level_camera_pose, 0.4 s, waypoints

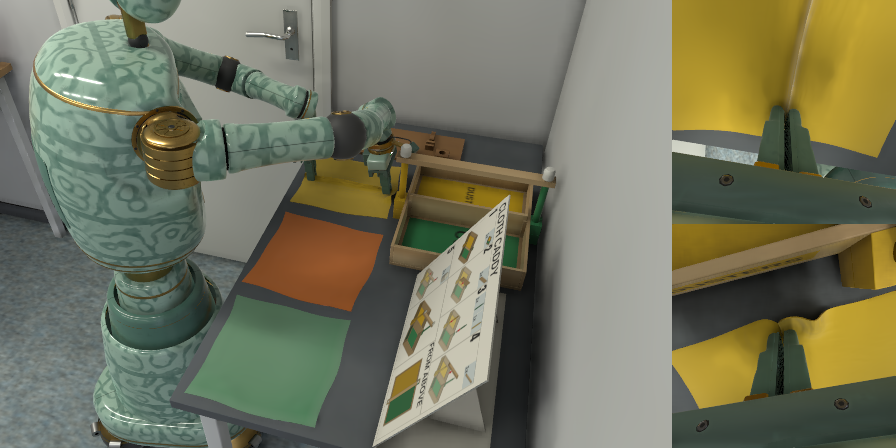R 130 956 1218, 17 98 -5, -29 0 -96, 3. L -64 957 1275, 9 100 -3, -29 0 -96, 3. Base. Camera 971, 0 66 75, 100 0 0
R532739554517598495471500404003 L484739569509600497471500404003 B500500500

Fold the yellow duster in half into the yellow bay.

R532731554517598495471500404005 L485731569508600497471499404005
